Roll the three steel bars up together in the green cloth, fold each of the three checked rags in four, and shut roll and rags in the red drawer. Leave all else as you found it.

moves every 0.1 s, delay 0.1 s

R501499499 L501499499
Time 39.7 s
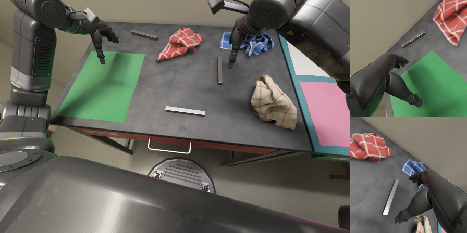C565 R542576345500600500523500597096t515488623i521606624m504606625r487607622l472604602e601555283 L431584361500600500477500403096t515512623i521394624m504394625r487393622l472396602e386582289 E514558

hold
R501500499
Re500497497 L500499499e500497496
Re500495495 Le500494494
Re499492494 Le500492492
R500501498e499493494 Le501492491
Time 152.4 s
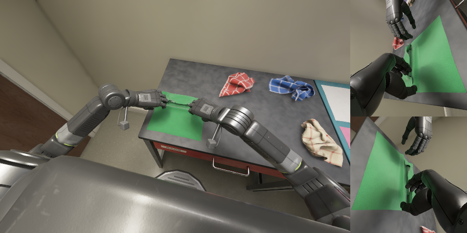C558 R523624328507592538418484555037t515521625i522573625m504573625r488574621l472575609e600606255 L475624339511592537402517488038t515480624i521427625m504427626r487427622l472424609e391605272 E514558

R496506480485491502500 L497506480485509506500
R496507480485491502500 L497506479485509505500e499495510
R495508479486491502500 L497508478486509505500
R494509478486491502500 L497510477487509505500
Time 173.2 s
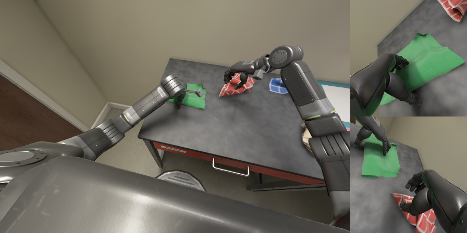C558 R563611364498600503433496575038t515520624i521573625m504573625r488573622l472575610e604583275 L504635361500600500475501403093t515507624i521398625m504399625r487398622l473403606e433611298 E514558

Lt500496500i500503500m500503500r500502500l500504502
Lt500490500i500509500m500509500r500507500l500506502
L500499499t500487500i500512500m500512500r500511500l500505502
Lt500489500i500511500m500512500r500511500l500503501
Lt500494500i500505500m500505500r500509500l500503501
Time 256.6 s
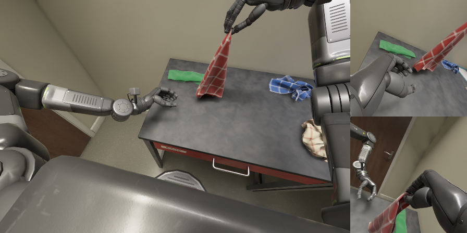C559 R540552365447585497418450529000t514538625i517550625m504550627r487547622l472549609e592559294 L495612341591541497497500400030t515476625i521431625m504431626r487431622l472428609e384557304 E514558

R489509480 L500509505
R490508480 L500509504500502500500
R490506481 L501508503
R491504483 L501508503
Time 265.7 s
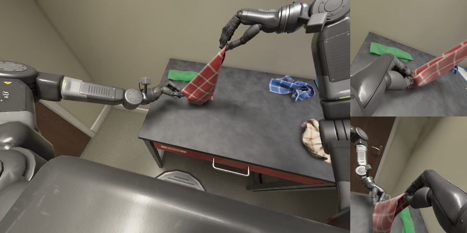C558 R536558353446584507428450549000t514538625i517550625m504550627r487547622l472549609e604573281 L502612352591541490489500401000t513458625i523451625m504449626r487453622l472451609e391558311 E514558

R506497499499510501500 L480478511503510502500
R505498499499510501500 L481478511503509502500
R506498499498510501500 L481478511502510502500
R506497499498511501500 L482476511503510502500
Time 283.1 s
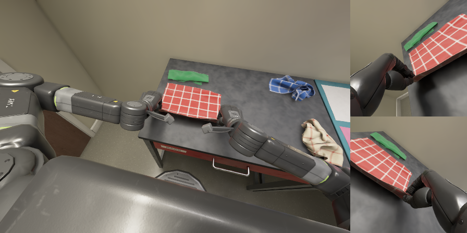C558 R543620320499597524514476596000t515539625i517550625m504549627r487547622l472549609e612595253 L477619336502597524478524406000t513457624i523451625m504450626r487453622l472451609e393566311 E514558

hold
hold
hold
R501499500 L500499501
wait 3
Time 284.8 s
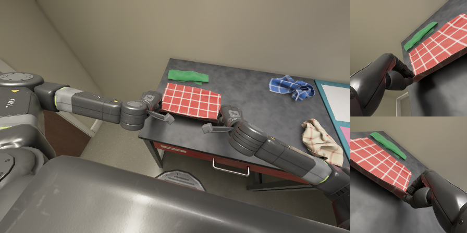C558 R543620320499597524514476596000t515539625i517550625m504549627r487547622l472549609e612595253 L477619336502597524478524405000t513457624i523451625m504450626r487453622l472451609e393566310 E514558

R500487499497496500500e505489507 L500488499496506501500
R500485499496495500500e505486509 L500485499495507501500
R500484499495495500500 L500484499495507501500
R500484499494495500500 L500483499495507501500
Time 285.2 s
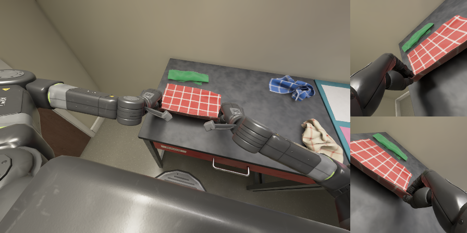C558 R543616320498598521510479597000t515539625i517550625m504549627r487547622l472549609e613592255 L477616335502598520472520406000t513457624i523451625m504449626r487453622l472451609e390562310 E514558

R500484499494495500500 L500484499494508501500
R501483499495495499500 L499483499494508502500
R501483499495495499500 L499483499494508502500
R500484498495495500500 L500483498495507501500
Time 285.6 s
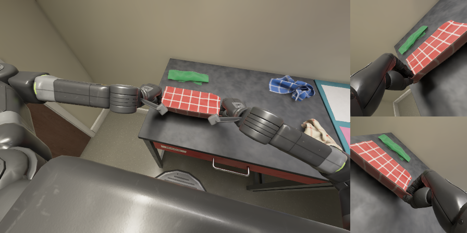C558 R543611320497599514504486599000t515539625i517551625m504549627r487547622l472549609e614588258 L477610335503599512462512408000t513457624i523451625m504449627r487453622l472451609e387557308 E514558

R500485499495495500500 L500485499495507501500
R500486498495496500500 L500486499495506501500
R500489499496497500500 L500489499496505501500
R500491499498498500500 L500491499497504500500
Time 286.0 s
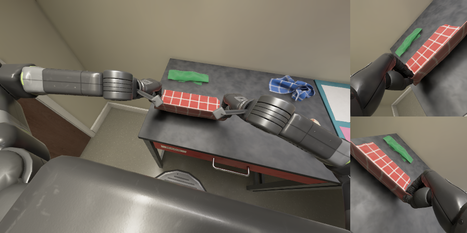C558 R543605319497600507497493600000t515539625i517551625m504549627r487547622l472549609e615584262 L477605334502600505454505411000t513457624i523451625m504449627r487453622l472451609e385552307 E514558

R500495499499498500500 L500495499
hold
hold
hold
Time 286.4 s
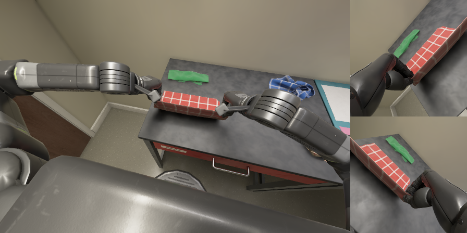C558 R543603319497600505495495600000t515539625i517551625m504549627r487547622l472549609e615583263 L477603334502600502451503413000t513457624i523451625m504449627r487453622l472451609e385551306 E514558

hold
R502501504499501500500 L501501504500499501500
R503502509498501500500 L502502509499499501500
R504504516496502500500 L504504516497498502500e508498509
R505506520496502500500 L505506520497497502500e511498511
R505507522495503500500 L505507522496496502500e512497512
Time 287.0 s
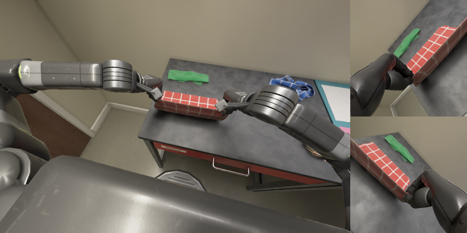C558 R544604321497600503496497600000t515539625i517551625m504549627r487547622l472549609e614583264 L477604337501600501452501412000t513457624i523451625m504449627r487453622l472451609e386551308 E514558

R505509521495502500500 L505508521497497502500
R505508521495502500500 L505507521497497502500
R505509520496502500500 L505509520497498502500
R505509520496502500500 L505510519496498502500
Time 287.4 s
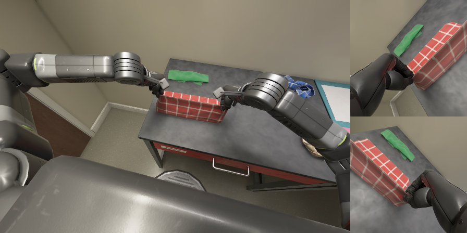C558 R545607329497600496499504600000t515540625i517551625m504549627r487547622l472549609e612583267 L479607345498600496456496410000t513457624i523451625m504449627r487453622l472451609e391551312 E514558

R505510519496501500500 L505511519496499502500
R505511519496501500500 L505511519496499502500
R505512519495501500500 L505512518496499502500
R504513518495501500500 L504512518496499502500
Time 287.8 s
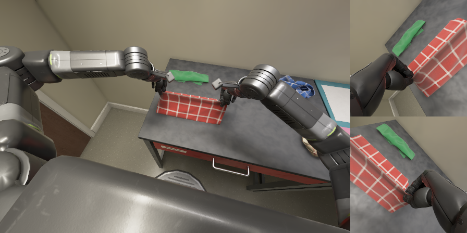C558 R547611337496599490501510599000t515540625i517551625m504549627r487547622l472549609e609583271 L481611352495599491458490410000t513457624i523451625m504449627r487453622l472451609e396552316 E514558

R504513518496500500500 L504513517496500502500
R504513517496500500500 L504513518496500502500
R505513517496501500500e493498509 L504513517496499502500
R504513517496501500500 L504514517496499502500
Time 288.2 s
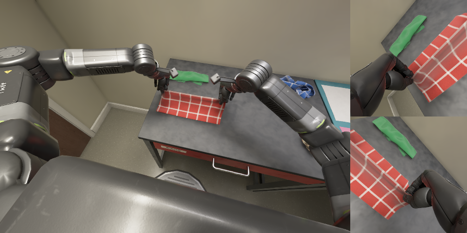C558 R549617344496599484502516599000t515540625i517551625m504549627r487547622l472549609e605584274 L482617359493599485459483411000t513457624i523451625m504449627r487453622l472451609e401554319 E514558

R505514517496501500500 L504514516496499502500
R504515517495501500500 L504515516496499502500
R504515517495501500500 L504514516496499502500
R504515516495501500500 L504515516496499502500e518503508
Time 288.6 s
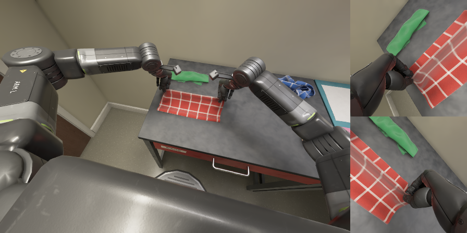C559 R550622350496597478503523597000t515540625i517551625m504549627r487547622l472549609e602583278 L484622365491597479460477411000t513457624i523451625m504449627r487453622l472451609e407556322 E514558

R504515516495501500500 L504515515496499502500
R503515515495501500500 L503514514495499502500
R503513513495501500500 L503513513495499502500
R503510510496501500500 L502510510496499502500
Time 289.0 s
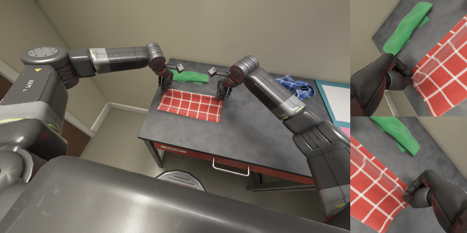C559 R551628356496595470504530595000t515540625i517551626m504550627r487547622l472549609e596583282 L485628371488595473462470412000t513457624i523451625m504449627r487453622l472451609e414558325 E514558

R502506507497501500500 L502507507497499501500
R501503503498501500500 L501503503499499501500
hold
hold
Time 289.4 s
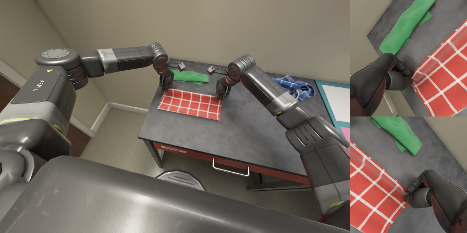C559 R552632360495594466505534594000t515540625i517551626m504550627r487547622l472549609e593583285 L485632374487594468464465413000t513457624i523451625m504449627r487453622l472451609e418559326 E514558

hold
hold
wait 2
R500501499 L500500499
R500502499 L500502498
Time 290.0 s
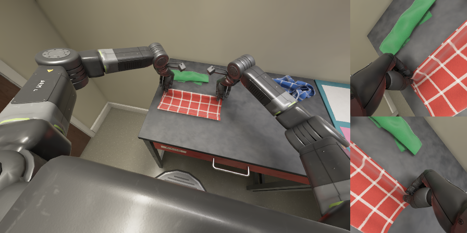C559 R552632360495594466505535594000t515540625i517551626m504550627r487547622l472549609e593583285 L485632374487594468464466413000t513457624i523451625m504449627r487453622l472451609e418559326 E514558

R500504498 L500503497
R500503498 L500503497
R500502498 L500502498
hold
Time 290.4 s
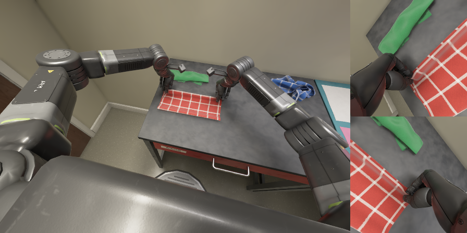C559 R552633359495594466505535594000t515540625i517551626m504550627r487547622l472549609e592584284 L485633374487594468464466413000t513457624i523451625m504449627r487453622l472451609e418560326 E514558

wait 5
R500498498 L500498498
hold
hold
hold
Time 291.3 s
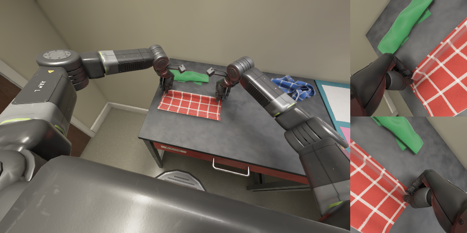C559 R552633359495594466505535594000t515540625i517551626m504550627r487547622l472549609e593584284 L485633374487594468464466413000t513457624i523451625m504449627r487453622l472451609e418560326 E514558

R501499499t502521492 Lt504480492i496512495
Rt501512495i504493498m500499498r499506501l499506501 Lt503489495i497505498m500502497r499494501l499495501
R501499500t500495499i503506500m500510499r500513501l499516501 L501499500t502507499i499490501m500488500r500487501l499487501
Rt499484500i502517501m500516500r500522500l500523500 Lt503519500i499486500m500483499r499479500l500480500
Rt498482500i501518500m500519499 Lt504520501i499479501m501486499r500485499
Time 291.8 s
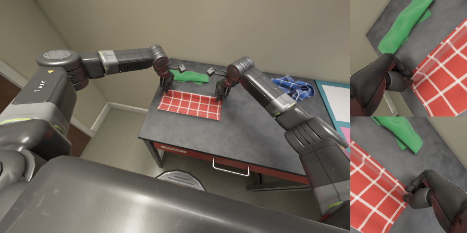C559 R552633359495594466505535594001t516539624i520554626m504554626r487555623l471559610e593584284 L486633374487594468464466413000t512460623i521448626m504443626r487444623l471443610e418560326 E514558

Ri501516499r501510499l501509499 Lt502516501i499483499m500489499r501492499l501492499
Rt500494500i501506499r500505499l501504499 Lt500506500i500490498r501494499l501494499
Li501497499m500497500l501496500
hold
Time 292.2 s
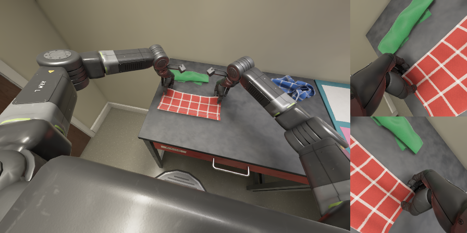C559 R552633359495594466505535594034t515522624i521571625m504571625r488570621l472573609e593584284 L486633374487594468464466413033t515478624i521429625m504429625r488431621l472429609e419560326 E514558

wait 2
L500498500
R500498500
R501498501 L500498501
R501498502 L501498501
